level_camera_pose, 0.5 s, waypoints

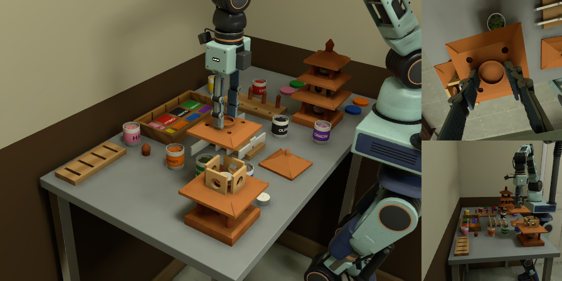R 53 518 1006, 1 100 0, 56 -1 83, 46. Base. Camera 748, 2 51 86, 100 -4 0
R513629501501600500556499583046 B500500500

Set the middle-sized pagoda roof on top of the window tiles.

R509630479501600499556500583037
